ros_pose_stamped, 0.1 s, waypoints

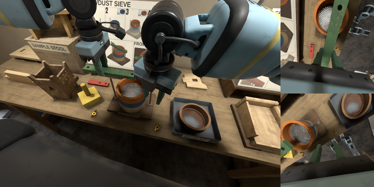R 425 42 964, 1 1 -100, -31 -95 -1, 38. L 483 247 985, 0 0 -100, -100 -6 0, 27. Base. Camera 205 21 1251, 60 17 -78, 28 -96 0
right_pose: {position: {x: 0.4246, y: 0.0420, z: 0.9638}, orientation: {x: -0.988, y: 0.156, z: -0.003, w: 0.004}}
right_gripper: {position: 0.0381}
left_pose: {position: {x: 0.4827, y: 0.2473, z: 0.9852}, orientation: {x: -0.727, y: 0.687, z: 0.000, w: 0.002}}
left_gripper: {position: 0.0270}
base: {forward: 0.0000, left: 0.0000, turn_left: 0.000}

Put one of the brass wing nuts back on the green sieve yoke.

right_pose: {position: {x: 0.4142, y: 0.0218, z: 0.9542}, orientation: {x: -0.997, y: 0.080, z: 0.000, w: -0.001}}
left_pose: {position: {x: 0.4838, y: 0.2175, z: 0.9860}, orientation: {x: -0.727, y: 0.687, z: -0.002, w: 0.001}}
left_gripper: {position: 0.0000}
base: {forward: -0.0004, left: 0.0002, turn_left: 0.001}
